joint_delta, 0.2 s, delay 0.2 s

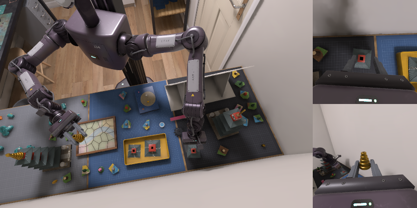R joints 85 25 -81 94 -7 3 -94, 575 187 320, 33 94 0, 94 -33 0, 33. L joints 17 112 -43 94 -37 9 -65, 434 646 54, 44 17 -88, 36 -93 0, 52. Torso joints 590. Base. Camera 554 553 897, -34 -20 -92, -33 94 -8

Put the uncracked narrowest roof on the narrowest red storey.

R500500500500500500500467 L489483495477513504482500 B500500500
